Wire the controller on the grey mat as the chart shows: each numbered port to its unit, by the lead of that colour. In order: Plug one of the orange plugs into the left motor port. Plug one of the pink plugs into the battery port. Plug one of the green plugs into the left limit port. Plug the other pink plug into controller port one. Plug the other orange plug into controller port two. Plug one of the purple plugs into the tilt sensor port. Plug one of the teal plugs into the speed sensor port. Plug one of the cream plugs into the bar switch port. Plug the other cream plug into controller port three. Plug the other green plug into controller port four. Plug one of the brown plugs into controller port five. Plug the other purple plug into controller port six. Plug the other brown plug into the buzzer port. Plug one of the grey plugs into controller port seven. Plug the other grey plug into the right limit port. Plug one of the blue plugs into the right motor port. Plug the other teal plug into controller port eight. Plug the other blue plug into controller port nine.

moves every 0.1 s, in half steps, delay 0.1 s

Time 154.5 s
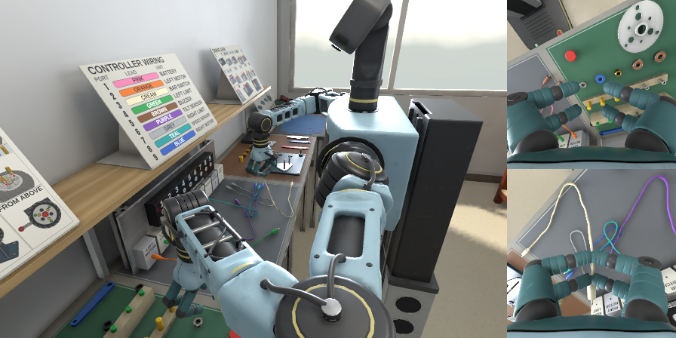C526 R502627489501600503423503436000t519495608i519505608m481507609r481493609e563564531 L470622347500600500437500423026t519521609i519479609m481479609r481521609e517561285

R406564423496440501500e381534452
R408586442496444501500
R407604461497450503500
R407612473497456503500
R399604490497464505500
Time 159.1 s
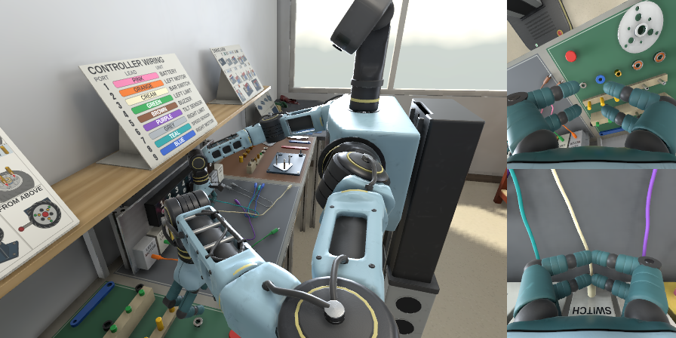C526 R448656478506600498473500404000t519496608i519505608m481507609r481493609e516579496 L471622346500600501437500423026t519521609i519479609m481479609r481521609e517561285

R481496508
R476496509
R472498510
R499502502500500500500m500484485r500516485
R502500501
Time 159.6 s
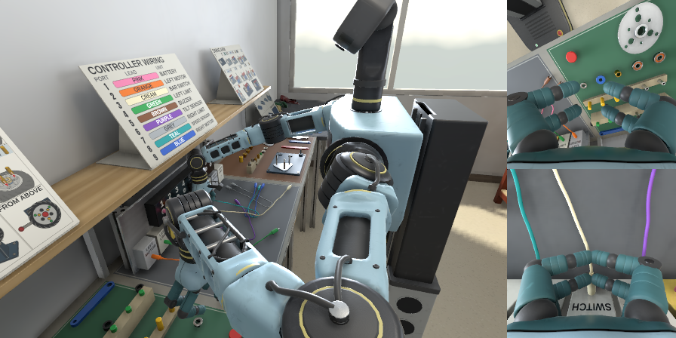C526 R447656478506600498473500404000t519496608i519505608m481507610r481493610e515579493 L472622346499600501437500423026t519521609i519479609m481479609r481521609e516561285

R502502501500500500500
hold
R501500502
hold
R501498502500500500500t500508494i500487489m500485486r500515486
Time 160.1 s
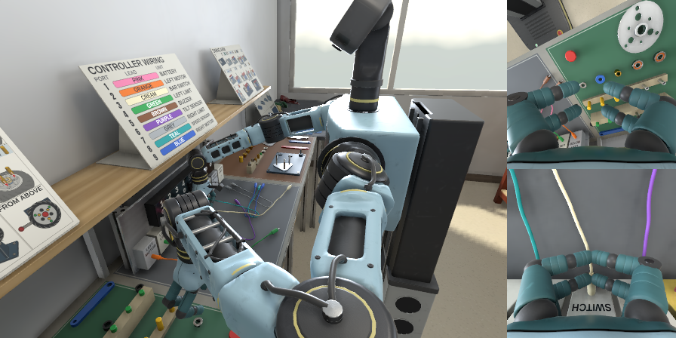C526 R447656478505600499473500404000t519496608i519505608m481507610r481493610e516579496 L471622346500600501437500423026t519521609i519479609m481479609r481521609e516561285

R502498501t500501497i500495494m500493491r500508491
R507496502t500491500i500508499m500506497r500494497
R509492502t500487501i500515501m500514499r500487499
R514486498i500515502m500515501r500485501
R529480493t500491502m500511502r500490502
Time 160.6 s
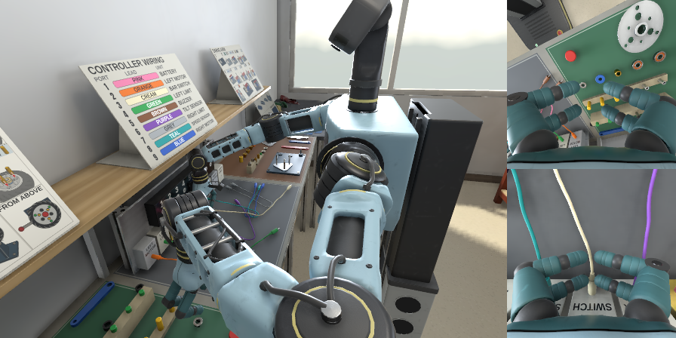C526 R448655478505600499473500404012t519486608i519514608m481514608r481486608e516579497 L470622346500600501437500423026t519521609i519479609m481479609r481521609e517561285

R547476488t500495501m500504501
R568476484m500501500r500499500
R587480478501502502500
R612488475501508502500e561488572
R630494480500516500500e570488573
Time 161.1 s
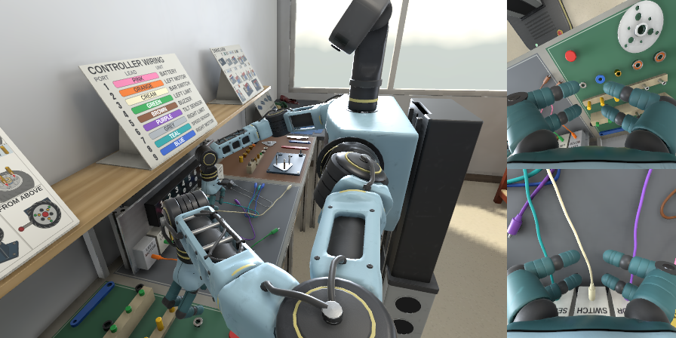C526 R459651475504600500472501404026t519479609i519521609m481521609r481479609e522577506 L471622346500600501437500423026t519521609i519479609m481479609r481521609e517561285

R637498499500534500500
R635498525499554498500
R624496553500572500500
R614496577502586499500
R608496589502594499500
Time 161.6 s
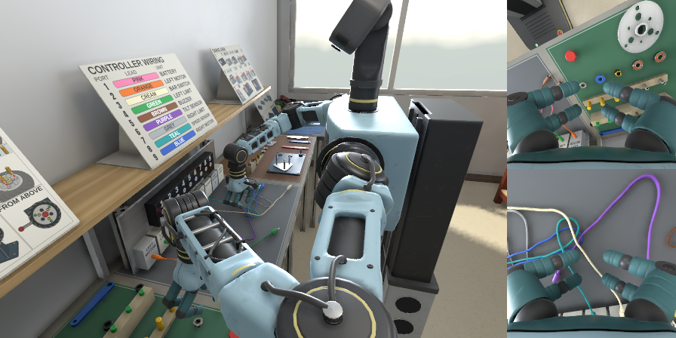C526 R484650478502600500444501417026t519479609i519521609m481521609r481479609e539575521 L471622346500600501437500423026t519521609i519479609m481479609r481521609e517561285

R606496596502602499500
R602494599502606499500
R601494602502608499500
R599494602502606499500
R600494604502602499500
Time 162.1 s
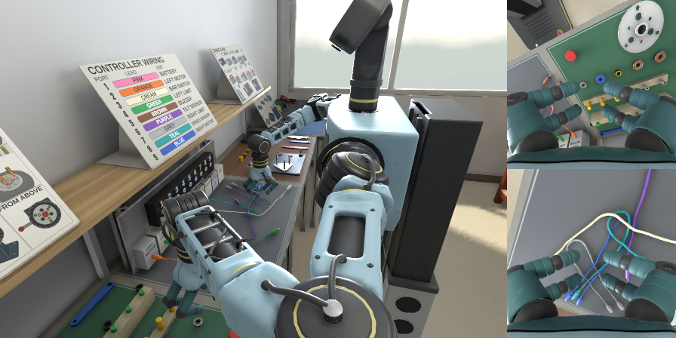C526 R504649497501600500404501473026t519479609i519521609m481521609r481479609e565570531 L471622346500600501437500423026t519521609i519479609m481479609r481521609e517561285

R600494604502596499500
R597494603502588499500
R591494596502574499500
R579498585500560500500
R561508565500544500500
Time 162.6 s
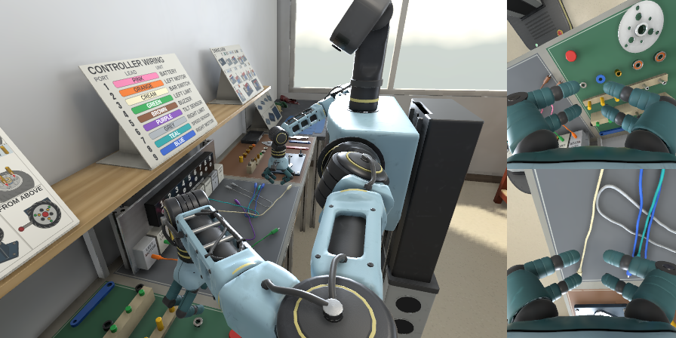C526 R523648517500600500406500535026t519479609i519521609m481521609r481479609e589561530 L471622347500600500437500423026t519521609i519479609m481479609r481521609e517561285

R545520547500532500500
R526530526
R514532513
R506524505
hold
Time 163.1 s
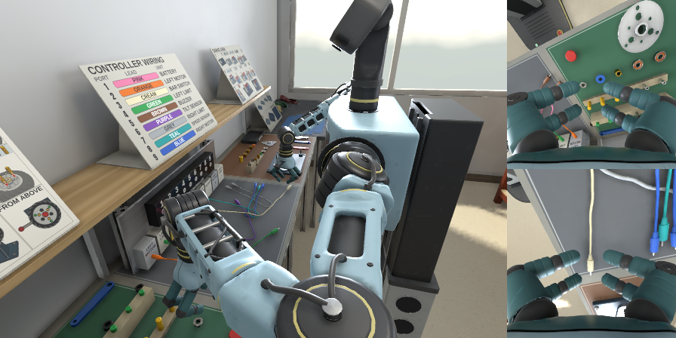C526 R530653525500600499414501551026t519479609i519521609m481521609r481479609e595558528 L471622347500600500437500423026t519521609i519479609m481479609r481521609e516561285

hold
hold
hold
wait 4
R501498496
hold
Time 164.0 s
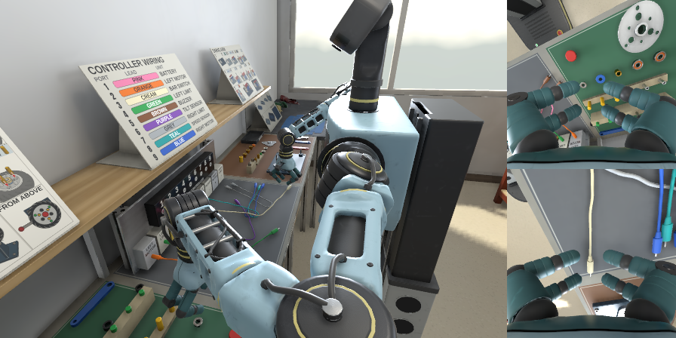C526 R530654525500600500414500551026t519479609i519521609m481521609r481479609e595558529 L471622347500600500437500423026t519521609i519479609m481479609r481521609e517561285

hold
hold
hold
R502514499502502499500t500503500i500497500m500497500r500503500
R503530497504502499500t500503498i500495498m500495498r500505498
R505550496508502498500t500504500i500496500m500496500r500504500
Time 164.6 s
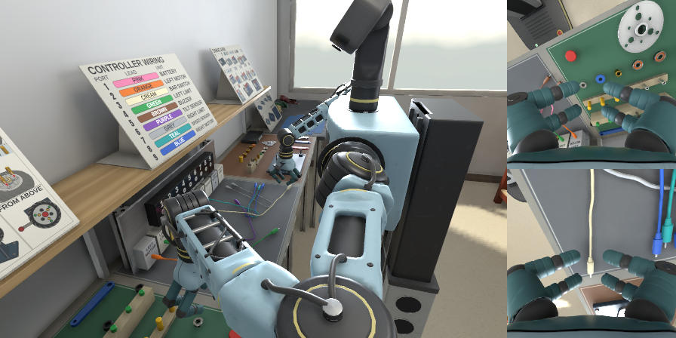C526 R530655525501600500414500551023t519481609i519520609m481520609r481480609e594558529 L471622347500600500437500423026t519521609i519479609m481479609r481521609e517561285

R505558496510502497500t500503498i500495497m500495497r500505497
R504556499508500498500t500507496i500491494m500491494r500509494
R504546499505500496500t500501499i500498499m500498499r500502499
R502528499t500503499i500496499m500496499r500504499
Rt500497503i500504504m500504504r500496504
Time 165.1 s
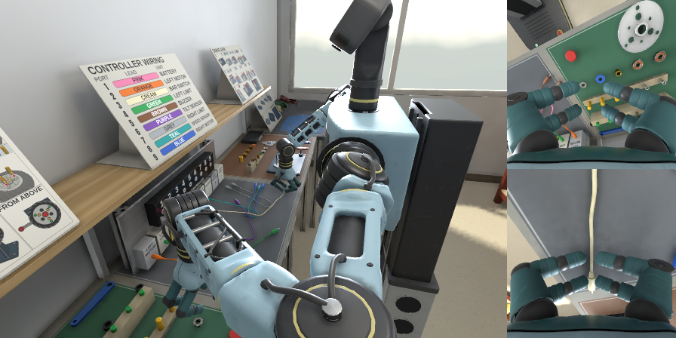C526 R531665525503600504414500552010t519486606i519513605m481513605r481488606e589562530 L471622347500600500437500423026t519521609i519479609m481479609r481521609e517561285

R502504499
hold
hold
Rt500505501i500496501m500496501r500504501
Rt500505500r500505500
Rt500505500i500495500m500495500r500505500
